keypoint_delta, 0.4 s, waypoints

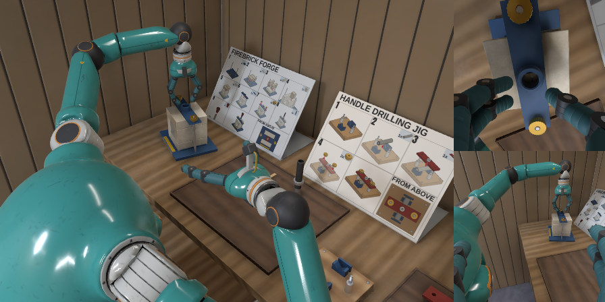R -15 533 738, -51 14 85, 86 1 51, 126, tips 0 -75 146, 12 74 147, -12 74 147. L -145 706 1342, 1 100 0, 98 -1 22, 35, tips 0 26 145, 12 -26 147, -12 -25 146. Base. Camera 895, 0 57 82, 100 0 0

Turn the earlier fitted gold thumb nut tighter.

R500500500499500500499500500 L513500473483500533515500466t500499500i500500499m500500500 B499500500
